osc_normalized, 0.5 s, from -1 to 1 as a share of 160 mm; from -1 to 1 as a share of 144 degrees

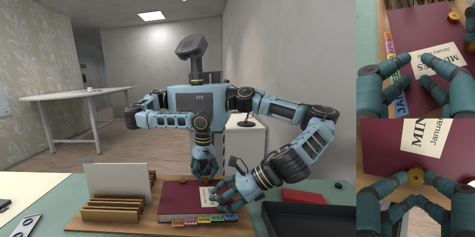R 341 118 60, 0 0 -100, 58 -81 0, 18, tips 19 -17 131, 19 18 131, -19 5 127, -19 -4 127. L 462 198 71, 9 -78 -62, -99 -11 0, 12, tips 18 14 131, 19 -14 131, -19 -14 131, -19 14 131. Base. Camera 896 298 438, -87 -43 -24, -43 90 -6

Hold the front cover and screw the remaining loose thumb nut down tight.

[0.024, 0.114, -0.001, 0.000, -0.001, -0.429, 0.93, 0.000, 0.000, 0.000, 0.000, 0.000, 0.000, 0.000, 0.000, 0.000, 0.000, 0.000, 0.000, 0.000, 0.000, 0.000, 0.000, 0.000, 0.000, 0.79, 0.000, 0.000, 0.000, 0.000, 0.000, 0.000, 0.000, 0.000, 0.000, 0.000, 0.000, 0.000, 0.000, 0.000, 0.000]
